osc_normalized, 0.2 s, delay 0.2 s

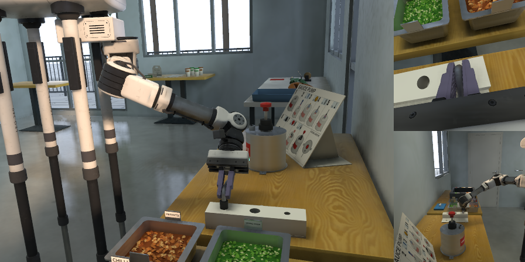R 575 -504 88, -21 -75 -63, -96 27 0, 11. Base. Camera 519 -1324 467, -1 97 -25, 100 0 -5

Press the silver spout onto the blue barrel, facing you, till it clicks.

[0.058, 0.132, 0.118, 0.001, -0.004, 0.142, 1.00, 0.000, 0.000, 0.000]
